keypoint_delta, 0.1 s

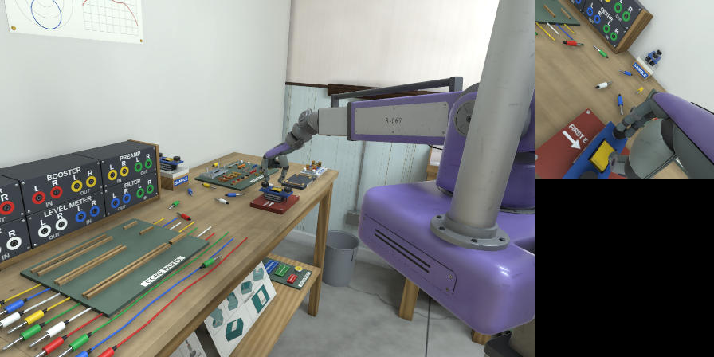R 39 377 1120, 1 100 1, -96 1 30, 30, tips 15 25 122, 24 70 123, 6 70 123, -9 32 79, -18 32 70. Base. Camera 466, 2 32 95, 100 -5 0

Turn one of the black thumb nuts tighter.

R494500505495500518500500476t500500500i500499500m500500500r500500499l501500500 B500500500
